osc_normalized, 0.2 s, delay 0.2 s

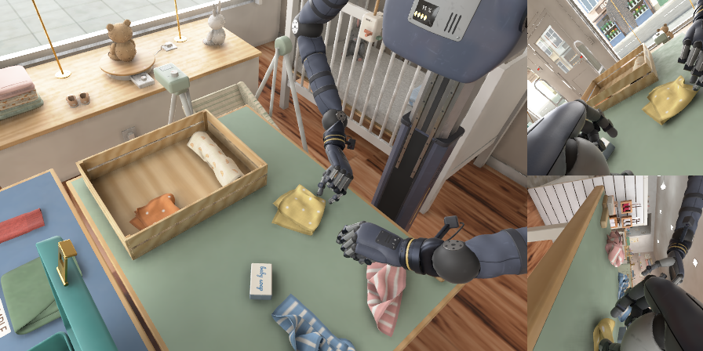R 287 -50 830, 73 11 -67, 10 96 26, 17, tips 15 24 124, 15 70 126, 7 44 74, -10 40 66, -21 39 60. L 426 136 918, 10 -36 -93, -23 90 -38, 30, tips 15 -16 124, 15 -78 125, 7 -44 75, -10 -40 66, -22 -40 59. Base. Camera 872 329 1604, -46 -51 -72, -76 65 3

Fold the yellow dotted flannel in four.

[0.022, 0.003, -0.022, 0.000, 0.000, 0.000, 0.64, 0.000, 0.000, 0.000, 0.000, 0.000, 0.000, 0.000, 0.000, 0.000, 0.000, 0.000, 0.000, 0.000, 0.000, 0.000, 0.000, 0.000, 0.000, 0.000, 0.000, 0.000, 0.38, 0.000, 0.000, 0.000, 0.000, 0.000, 0.000, 0.000, 0.000, 0.000, 0.000, 0.000, 0.000, 0.000, 0.000, 0.000, 0.000, 0.000, 0.000]
